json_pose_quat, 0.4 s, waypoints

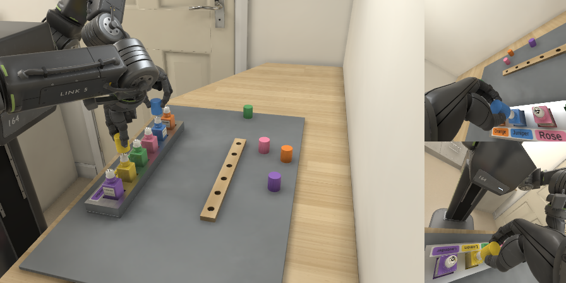R 419 -92 133, 0 0 -100, -75 67 0, 19, tips 12 22 104, 19 54 106, 5 54 105, -9 36 47, -18 35 43. L 419 88 133, 0 0 -100, -87 -50 0, 19, tips 13 -23 104, 21 -54 106, 4 -54 105, -9 -36 47, -18 -35 42. Base. Camera 786 -661 499, -25 83 -51, 96 27 -3
{"right": {"position": [0.419, -0.092, 0.133], "rotation": [0.000, 0.409, -0.913, 0.001], "gripper": 0.019, "thumb": [0.012, 0.022, 0.104], "index": [0.019, 0.054, 0.106], "middle": [0.005, 0.054, 0.105], "ring": [-0.009, 0.036, 0.047], "little": [-0.018, 0.035, 0.043]}, "left": {"position": [0.419, 0.088, 0.133], "rotation": [0.002, -0.866, 0.500, 0.002], "gripper": 0.019, "thumb": [0.013, -0.023, 0.104], "index": [0.021, -0.054, 0.106], "middle": [0.004, -0.054, 0.105], "ring": [-0.009, -0.036, 0.047], "little": [-0.018, -0.035, 0.042]}, "base": [0.000, 0.000, 0.000]}

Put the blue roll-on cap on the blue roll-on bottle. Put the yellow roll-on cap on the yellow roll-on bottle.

{"right": {"position": [0.416, -0.093, 0.106], "gripper": 0.005, "thumb": [0.016, 0.045, 0.096], "index": [0.018, 0.040, 0.102], "middle": [0.005, 0.044, 0.101], "ring": [-0.009, 0.035, 0.048], "little": [-0.018, 0.034, 0.044]}, "left": {"position": [0.418, 0.088, 0.106], "gripper": 0.005, "thumb": [0.016, -0.045, 0.096], "index": [0.018, -0.040, 0.101], "middle": [0.004, -0.044, 0.101], "ring": [-0.009, -0.035, 0.047]}}
